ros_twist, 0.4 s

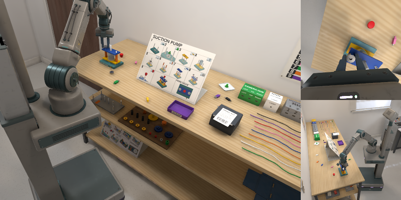R 475 434 119, -1 -1 -100, 76 -65 0, 27. Base. Camera -116 -840 751, 49 61 -62, 81 -58 7

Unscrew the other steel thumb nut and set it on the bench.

twist: {linear: {x: -0.001, y: 0.000, z: -0.002}, angular: {x: 0.01, y: 0.00, z: 2.16}}
gripper: {position: 0.000}
cmd_vel: {linear: {x: 0.000, y: 0.000}, angular: {z: 0.000}}
